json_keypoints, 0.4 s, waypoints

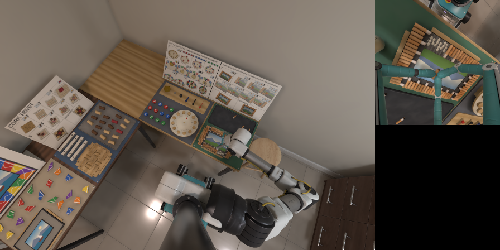R 393 -78 32, 3 22 -97, 7 97 22, 3, tips 0 -11 167, 5 4 167, -4 4 168. Camera 27 14 1179, 33 15 -93, 39 -92 0
{"arm": {"points": [389.5, -104.6, 149.1, 391.8, -89.0, 29.6, 393.5, -67.0, 34.7], "thumb": [0.0, -10.8, 166.5], "index": [5.2, 3.9, 167.0], "middle": [-4.4, 3.8, 167.6]}}

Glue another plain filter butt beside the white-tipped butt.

{"arm": {"points": [338.6, -96.5, 113.1, 340.1, -73.5, -5.1, 341.8, -54.3, 0.3], "thumb": [0.0, -7.2, 165.0], "index": [1.6, 0.9, 164.4], "middle": [-0.3, 0.6, 164.6]}}
